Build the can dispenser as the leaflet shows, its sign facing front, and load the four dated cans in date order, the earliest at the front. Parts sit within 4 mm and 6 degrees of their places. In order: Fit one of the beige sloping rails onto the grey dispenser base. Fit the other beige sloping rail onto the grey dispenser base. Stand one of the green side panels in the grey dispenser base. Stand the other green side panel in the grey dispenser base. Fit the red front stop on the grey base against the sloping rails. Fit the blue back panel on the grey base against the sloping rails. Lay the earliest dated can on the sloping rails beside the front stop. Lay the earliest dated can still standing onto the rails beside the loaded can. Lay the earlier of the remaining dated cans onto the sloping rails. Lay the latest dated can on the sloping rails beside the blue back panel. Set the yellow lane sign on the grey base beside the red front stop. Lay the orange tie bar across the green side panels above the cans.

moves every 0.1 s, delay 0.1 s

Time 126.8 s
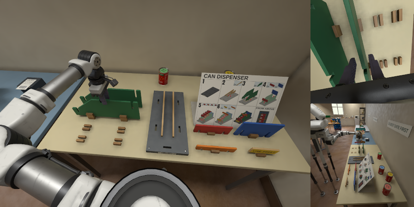C548 R438626364498600500492499400030e416569277 E495548

R500521500
R500512500
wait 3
R500500500500500500470
hold
hold
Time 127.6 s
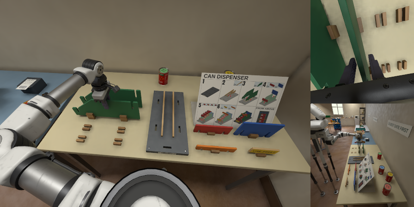C548 R439633364499600500492500400030e416573277 E495548

hold
hold
hold
hold
hold
R500493500
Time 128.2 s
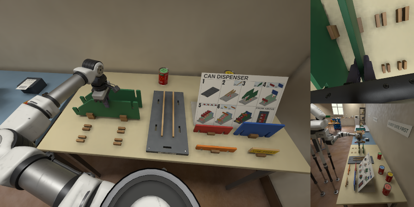C548 R439633364499600500492500400009e416573277 E495548

R500480500
R500466500
R501456500
R506456500500496500500
R514462501500490500500
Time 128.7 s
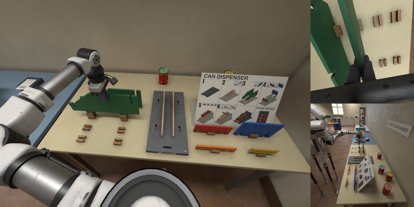C548 R439620364499600500492500400009e416568277 E495548

R526474502500485500500
R537484503500482500500
R546492505500481500500
R550497505500480500500
R552499505500481500500
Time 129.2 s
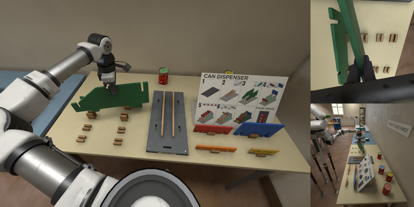C548 R455610366499600500521500402009e420560283 E495548

R552500505500481500500e514497525
R553499505501481500500
R553499505501480500500
R552499505500480500500
R552499505500481499500
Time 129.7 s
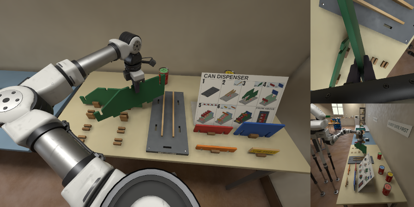C548 R482610369498600500554501416009e427557295 E495548

R553499505500481499500
R553499505500481500500
R552499505500481500500
R552499505501481500500
R552498505501480500500
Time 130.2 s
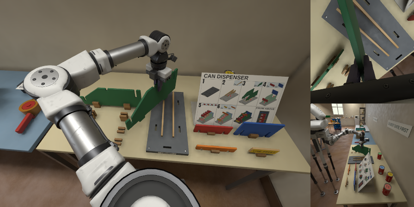C548 R508610371499600499579500438009e440553310 E495548

R552499505500480500500
R550502505500481499500
R545507504500481499500
R536514504501481500500
R527523503500481500500e519511514
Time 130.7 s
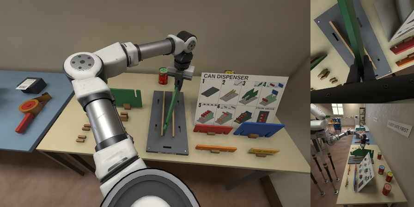C548 R531611373500600500594500465009e457551322 E495548

R518528502500483500500
R509529501500487500500
R503521501500492500500
R501510500500496500500
hold
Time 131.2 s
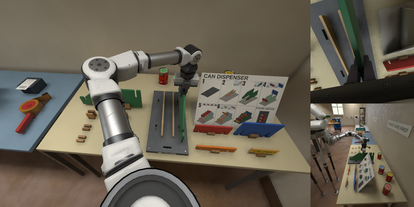C548 R539625375499600500600500492009e464556327 E495548

hold
hold
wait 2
R498503500499501500500
R496507500498501500500
R496509500
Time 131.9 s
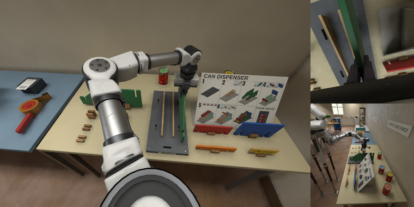C548 R539625375499600500600501492009e464557327 E495548

R498509500
R500510500
R500512500
R500511500
R500509500
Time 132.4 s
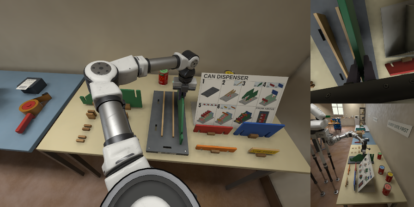C548 R538631375500600498600500491009e463560327 E495548

hold
hold
R500503500499500500521
hold
hold
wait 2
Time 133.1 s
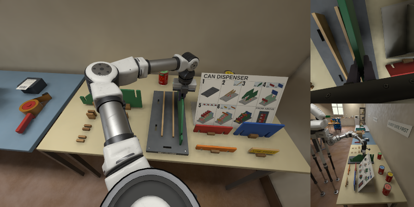C548 R538633375499600499600500491009e463561328 E495548

hold
R500497499
R500486500
R499473500
R497462500500503500500
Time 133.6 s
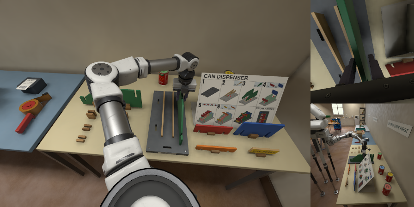C548 R538631375500600498600500491030e463560328 E495548

R493459500500507500500
R482466502500513500500
R469478504500517499500
R458488505500520499500
R452493506500521500500
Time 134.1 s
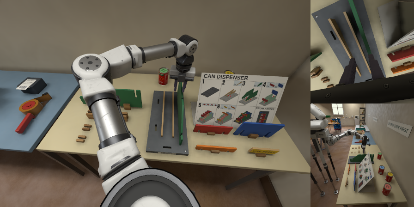C548 R531615375500600498597500476030e459553323 E495548

R449495506501521500500
R449496506501520500500
R448497506500520500500
R448497506500520500500
R448498506500521500500
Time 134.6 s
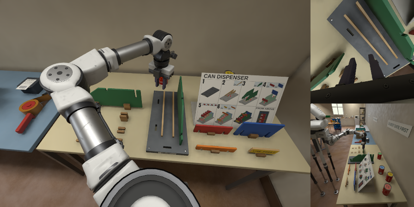C548 R509612378500600499584500446030e444554314 E495548

R448497506500521500500
R448497507500521500500
R448496507501520500500
R449497506501520500500
R449497506501520500500
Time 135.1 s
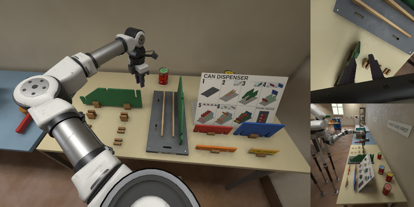C548 R480610382500600499557499418030e434557305 E495548

R449497506500521500500
R449497506500521500500
R450498506501521500500
R452501506501520501500
R459508505501520501500
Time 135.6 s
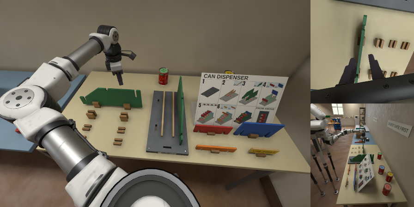C548 R454609384501600500524500403030e429559299 E495548

R468516504500520500500
R480521503500517500500
R489521502500513500500
R496514501
hold
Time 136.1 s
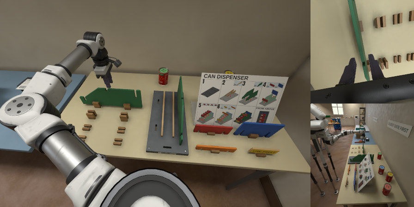C548 R440616386501600500494500400030e427564297 E495548

R501500500501501501500
hold
R500500500500500500500
R501506500
R502516501500500501500
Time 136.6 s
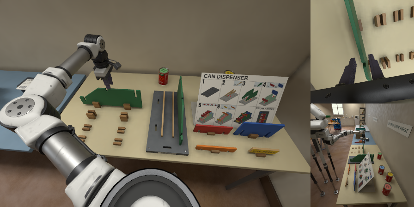C548 R440618386500600500491500400030e427565297 E495548

R502526501
R502530501500500501500
R501529501
R500523500
R499515500
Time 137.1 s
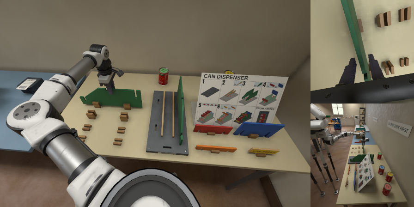C548 R441629387499600500491500400030e426570298 E495548

R500507500
hold
R500500500
hold
hold
hold
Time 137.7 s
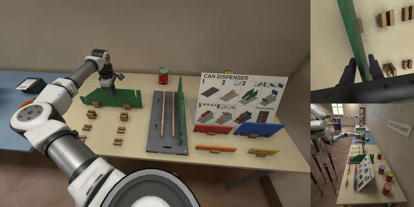C548 R440633387499600500491500400030e426572298 E495548

R500500500500500500470
hold
hold
hold
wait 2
R500493500
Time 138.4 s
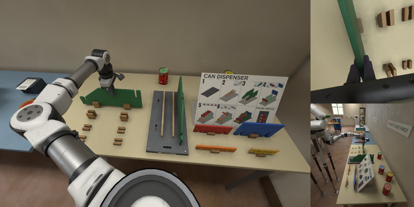C548 R440633387499600500491500400009e426572298 E495548

R500480500
R501465500
R501455500
R506456499500497500500
R514464498500491500500
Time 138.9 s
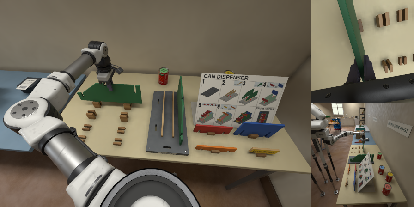C548 R441622387499600500491500400009e427567298 E495548

R523477496500485500500
R528488496500482500500
R529496495500481500500
R529500495500480500500
R528502495500480500500
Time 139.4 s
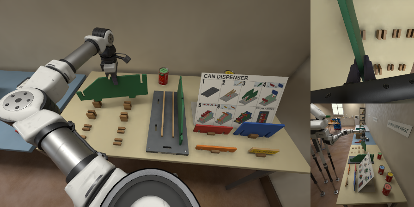C548 R451611385499600500517500401009e428560298 E495548

R529502496500480500500
R529502496500481499500
R530502496500481499500
R529502495500481500500e505501507
R529502495500481500500
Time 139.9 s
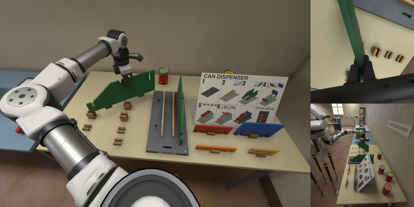C548 R466613383500600500549500413009e430559300 E495548

R529502496500481500500
R529503496500480500500
R529502495500480500500
R529502495500480499500
R529502496500481499500
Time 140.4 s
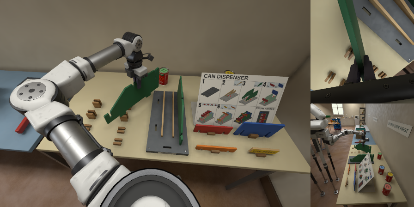C548 R481614381499600500576501435009e433558304 E495548

R529502496500481500500
R529503495499481500500
R529503495499480500500
R529506496500480500500
R529508496501481500500
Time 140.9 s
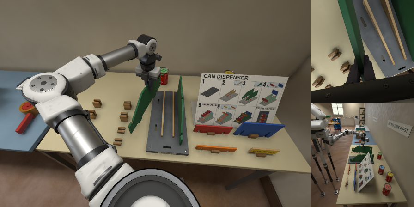C548 R495616378500600500594500465009e438557309 E495548

R525513496500483500500
R518519497500488500500
R511518499500493500500
R504510499500497500500
hold
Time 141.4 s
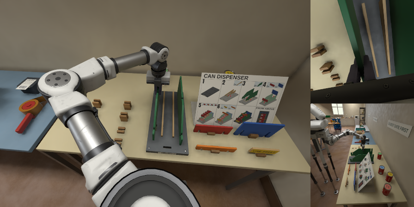C548 R506624377499600500599501490009e443558313 E495548

hold
hold
R499504500499499500500
R497509501498499500500
R498513501498499500500
